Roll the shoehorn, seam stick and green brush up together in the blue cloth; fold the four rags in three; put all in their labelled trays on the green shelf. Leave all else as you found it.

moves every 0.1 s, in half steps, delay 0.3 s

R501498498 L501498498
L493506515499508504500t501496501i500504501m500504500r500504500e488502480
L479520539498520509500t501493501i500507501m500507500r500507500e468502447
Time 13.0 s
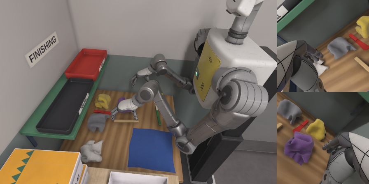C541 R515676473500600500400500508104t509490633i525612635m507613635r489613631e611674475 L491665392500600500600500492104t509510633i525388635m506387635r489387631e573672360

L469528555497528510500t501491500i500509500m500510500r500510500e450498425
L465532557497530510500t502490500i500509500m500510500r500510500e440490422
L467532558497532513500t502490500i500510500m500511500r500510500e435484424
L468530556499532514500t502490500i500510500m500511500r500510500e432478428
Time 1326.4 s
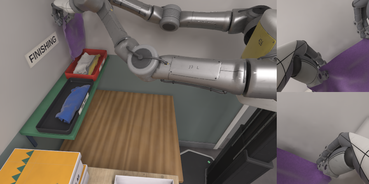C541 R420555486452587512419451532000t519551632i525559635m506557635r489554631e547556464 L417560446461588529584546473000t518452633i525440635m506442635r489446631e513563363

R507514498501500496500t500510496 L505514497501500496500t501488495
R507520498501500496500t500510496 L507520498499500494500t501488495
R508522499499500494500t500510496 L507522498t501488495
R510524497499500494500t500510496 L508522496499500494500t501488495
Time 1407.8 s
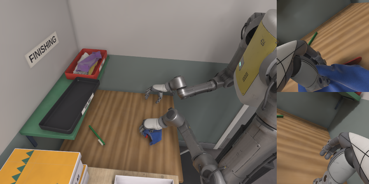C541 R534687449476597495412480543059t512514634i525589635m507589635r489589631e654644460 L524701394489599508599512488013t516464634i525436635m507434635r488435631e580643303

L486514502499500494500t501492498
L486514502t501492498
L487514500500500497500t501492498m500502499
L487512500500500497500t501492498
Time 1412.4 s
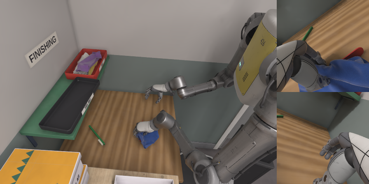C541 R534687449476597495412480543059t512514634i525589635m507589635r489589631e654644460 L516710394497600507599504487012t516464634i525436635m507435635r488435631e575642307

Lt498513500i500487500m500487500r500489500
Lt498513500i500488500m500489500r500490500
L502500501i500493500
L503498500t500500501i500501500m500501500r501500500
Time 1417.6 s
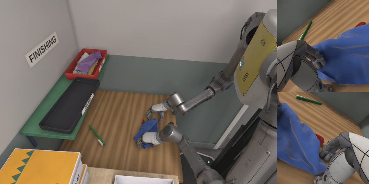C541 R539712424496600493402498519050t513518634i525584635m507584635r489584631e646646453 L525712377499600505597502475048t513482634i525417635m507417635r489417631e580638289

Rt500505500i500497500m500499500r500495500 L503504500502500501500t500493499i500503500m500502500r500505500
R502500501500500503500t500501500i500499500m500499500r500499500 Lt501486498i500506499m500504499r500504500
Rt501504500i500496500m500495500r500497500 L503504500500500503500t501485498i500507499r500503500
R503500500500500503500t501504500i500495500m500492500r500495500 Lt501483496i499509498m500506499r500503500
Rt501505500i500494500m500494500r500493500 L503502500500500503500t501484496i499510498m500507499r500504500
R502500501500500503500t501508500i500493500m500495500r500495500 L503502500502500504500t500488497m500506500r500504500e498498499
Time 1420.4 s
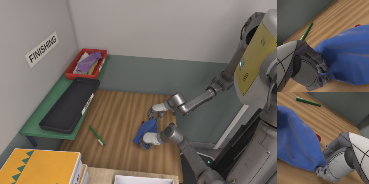C541 R539712424493600494402494519010t517538634i524564635m507564635r489561631e648646453 L525712377496600507597506475008t517460633i524435635m507436634r489438631e581638288

R502500501500500503500t501514496i498491497m500496498 Lt501487495
R502498501500500503500t502520493i498489496m500494498 L503500500500500503500t500488495i499508497r500501500
Rt501515494 Lt500489495m500502500
Rt501514494i499491496r500499500 Lt500488495r500501500
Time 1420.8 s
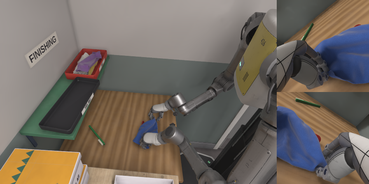C541 R539712424491599494402492519008t517539633i525563635m507563635r489561631e649646452 L525712377494600507596507475000t518453632i524439634m507439633r489440632e582638288

Rt501515494i499490496m499495498 Lt500488495
Rt501515494r500499500 Lt500488495
Rt501515495r500499500 Lt500488495m500502499r500501500
Rt501515494 Lt500488495
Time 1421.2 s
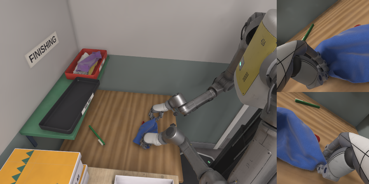C541 R539712424490599494402491519000t518545632i524560634m507561635r489558631e649646452 L525712377493600507596509475000t518452631i525439634m507440633r489441631e582638288

Rt501515494r500499500 Lt500488495
Rt501515494i498489496m500494498r500499500 Lt500488495
Rt501515494 Lt500488495
R502492501t501515494 L502492501502498501500t500488495
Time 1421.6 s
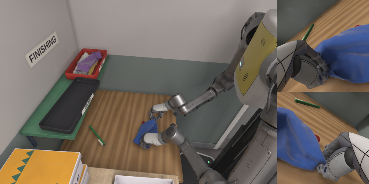C541 R539712424490599494402491519000t518546632i525560635m506561635r489557631e649646452 L525712377493600507596509475000t518452631i525439634m507440633r489441632e582638288

R500480503t501515494r500499500 L505480504502494501500t500488495i498509497
R501474506t501515494i498489496 L506474505500494500500t500488495
R499472507t501515494 L507472508500494500500t500488495
R498472509t501515494 L507472508500494500500t500488495m499503500
R497472510499500502500t501515494m500495498 L507470508500494500500t501488495i499510497
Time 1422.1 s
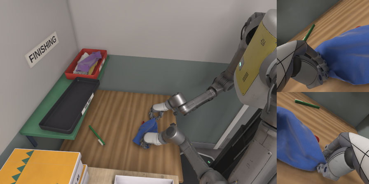C541 R539710424490599494402491519000t518546632i525560635m506559635r489556631e650646453 L525711377492599507597509476000t518452631i524439634m507440633r489442631e583638288

R496470512t501516494i498488496e497496523 L506472505502494501500t501487495
R496470515500502503500t501516494 L508472506503494502500t501487495r500501500
R496470515500502503500t501516494r500499500 L508470509502496504500t501486494i499510496m500503499e502502504
R495470516500502503500t501517493i497488495m500494498 L508470509500496503500t501486494r500502500e499502504
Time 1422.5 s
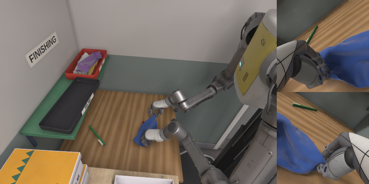C541 R538704426489599494402491519000t518546633i525560635m506559635r489555631e650645455 L526705379492599507598509481000t518453632i524439635m506441634r489442631e584639289

R492470519500502503500t501517493i497487495r500498500 L507468511502496504500t501486494e502502507
R491470518499502504500t501517493 L508470509502494504500t501486494
R490468520499502504500t501517493 L507468511502494504500t501486494i498511496
R490468520499502504500t502517493 L509470512t501486494
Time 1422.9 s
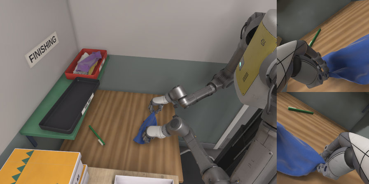C541 R537698429488599494403489520000t518546633i525559636m506559635r489554631e650645458 L527699380490599509598511484000t518452632i525439635m506442634r489443632e585640289

R493478515500502503500t502518493 L507478508502498501500t501486494
Rt502518493 Lt501486494
R502498501t502518493 Lt501486494
Rt502518493i498486495m500494497 Lt501486494
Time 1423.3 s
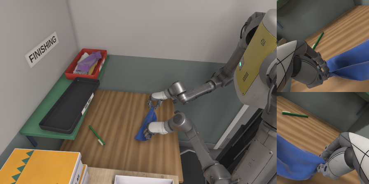C541 R534692433485599493403487522000t518546633i525559636m506558635r489553631e649644461 L529693383488599510598513488000t518452632i525440635m506442634r489444631e587640291

Rt502518493r500499500 Lt501486494
Rt502518493m499493497 Lt501486494
Rt502518492 Lt501486494
R501498498t502519492r500499500 L501498498t501486494
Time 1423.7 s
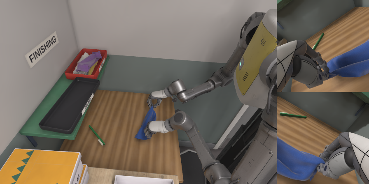C541 R534691434484599494404486522000t518546633i525559636m507559635r489553631e649644462 L529692383488599510598514488000t518452632i525440635m506442634r489444631e588641291

R497490500t502519492i496486494m500493497 L497490500500500503500t501486494
R490480503500502503500t502519492 L492482501t501486494
R488474503501502506500t502519492 L488476503499500504500t501486494
R486474502t502519492 L488474503499500504500t501486494
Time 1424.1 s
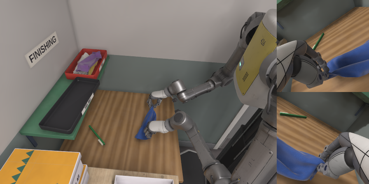C541 R534691434484599494404486522000t518546634i526559636m506558635r489552631e649644462 L529692383487599510598514488000t518452632i525440635m506442634r489444631e588641291

R488476503500502503500t502519492 L489474504501500506500t501486494e485498503
R488476503499502504500t502519492 L489476504t501486494
R488474503501502506500t502519492 L490476503500500503500t501486494
R488474503501502506500t502519492 L489474501500500503500t501486494
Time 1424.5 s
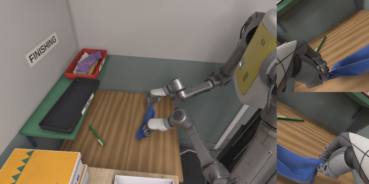C541 R531687435482598494404484523000t518546634i525559636m506557635r489551631e647644462 L526687384485598510598516488000t518452632i525440635m506442634r489444631e586641292

R489474501t502519492 L488474503501500506500t501486494
R489474501499502504500t502519492e485498506 L488474503t501486494
R488474503t502519492 L489476504499500504500t501486494
R488476503500502503500t502519492 L489476504499500504500t501486494
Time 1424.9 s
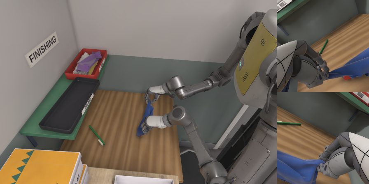C541 R527681436479598494405481525000t518546634i525559636m506557635r489551631e645644461 L523682384482598510597519489000t518452632i525440635m506442634r489444631e584640292

R488476503501502506500t502519492 L489476504502500504500t501486494
R489474501501502506500t502519492 L489474501502500504500t501486494
R489474501499502504500t502519492 L489474501502500504500t501486494e483496499
R489474501499502504500t502519492 L488474503502500504500t501486494
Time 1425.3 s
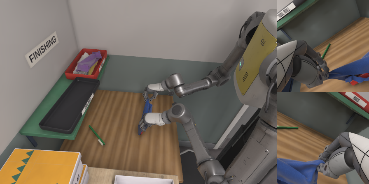C541 R524676436476597495406478526000t518546634i525559636m506557635r489551631e643644462 L520677385479597510597522488000t518452632i525440635m506442634r489444631e582640293

R488474503500502503500t502519492 L488476503502500504500t501486494
R488474503500502503500t502519492 L489476504502500504500t501486494
R488474503499502504500t502519492 L490476503t501486494
R490476503501502506500t502519492 L490474503499500504500t501486494
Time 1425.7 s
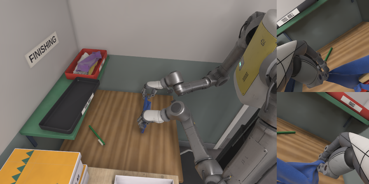C541 R521671437473596495407475528000t518546634i525559636m506557635r489551631e641644462 L517672386476596512596525489000t518452632i525440635m506442634r489444631e579639293

R494482501t502519492 L493482502t501486494
Rt502519492 L497492500500500503500t501486494
Rt502519492 Lt501486494
Rt502519492 Lt501486494
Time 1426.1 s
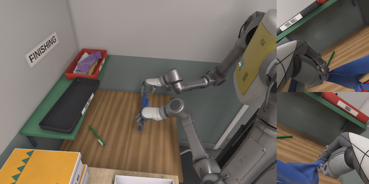C541 R519667437471595495408473529000t518546634i525559636m506557635r489551631e638644462 L515667387474596512596527489000t518452632i525440635m506442634r489444631e577639294

Rt502519492 L503498500t501486494
Rt502519492 Lt501486494
R502498501t502519492 Lt501486494
Rt502519492 Lt501486494
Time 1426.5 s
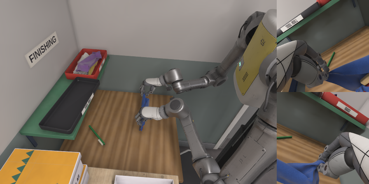C541 R518666437470595495408473529000t518546634i525559636m506557635r489551631e638644462 L514667387473596512595528489000t518452632i525440635m506442634r489444631e577639294

Rt502519492 Lt501486494
Rt502519492 Lt501486494
Rt502519492 Lt501486494
Rt502519492 Lt501486494
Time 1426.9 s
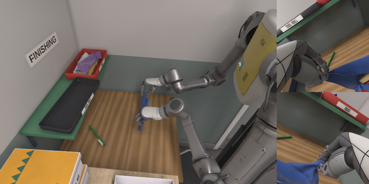C541 R518666437470595495408473529000t518546634i525559636m506557635r489551631e638644462 L514667387473596512595528489000t518452632i525440635m506442634r489444631e577639294

Rt502519492 Lt501486494
Rt502519492 Lt501486494
R498496499t502519492 L498494499501500498500t501486494
R493488499500500497500t502519492 L492488501500500497500t501486494
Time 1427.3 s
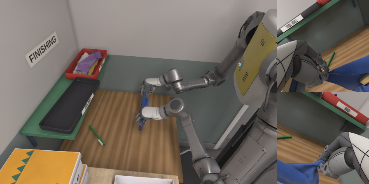C541 R518666437470595495408473529000t518546634i525559636m506557635r489551631e638644462 L514667387473596512595528489000t518452632i525440635m506442634r489444631e577639294

R487482500499500494500t502519492 L486482502498500496500t501486494
R483480502t502519492 L483480502499500494500t501486494
R482482501498500496500t502519492 L484480500t501486494e475492503
R483484502499500494500t502519492 L484480500501500496500t501486494
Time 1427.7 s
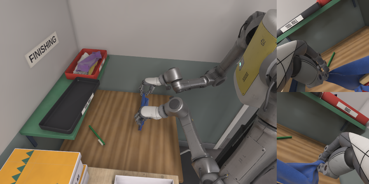C541 R517665437471596495408474529000t518546634i525559636m506557635r489551631e636644462 L513665387475596512596527489000t518452632i525440635m506442634r489444631e576639294

R483482502501500496500t502519492 L484480500499500494500t501486494
R483484502501500496500t502519492e467492510 L483480502t501486494
R483484502498500496500t502519492e467490510 L483480502498500496500t501486494
R483486502498500496500t502519492 L483480502499500494500t501486494
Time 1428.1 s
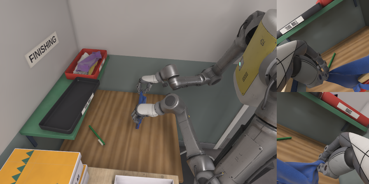C541 R513662438475597495407478529000t518546634i525559636m506557635r489551631e630643463 L509662387478597512597523489000t518452632i525440635m506442634r489444631e572638295

R482486501501500496500t502519492 L483478502t501486494
R482488501501500496500t502519492 L482480501500500497500t501486494
R482486501499500494500t502519492 L482480501499500494500t501486494
R482488501t502519492 L480480502t501486494
